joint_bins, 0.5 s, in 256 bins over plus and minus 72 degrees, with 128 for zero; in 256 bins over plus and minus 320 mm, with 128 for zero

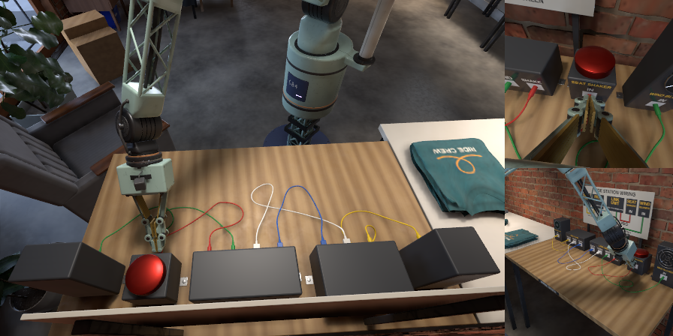R joints -3 56 92 -91 -28 54, 1027 213 77, 43 50 -75, 76 -65 0, 2. Torso joints 154. Camera 983 574 770, -40 -42 -82, -71 70 -1

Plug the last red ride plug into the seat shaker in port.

128 126 128 126 128 132 35 128
